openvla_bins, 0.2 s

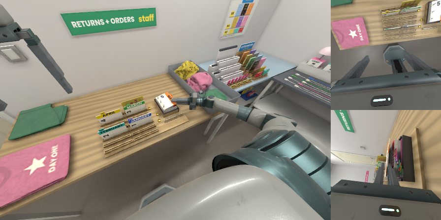R 55 -64 802, -97 -4 23, 15 64 75, 12. L -326 -36 276, 0 66 75, 89 -35 31, 128. Base. Camera 1463, 0 -66 -75

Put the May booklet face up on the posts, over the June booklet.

138 138 117 128 128 128 25 128 128 128 128 128 128 255 128 128 128
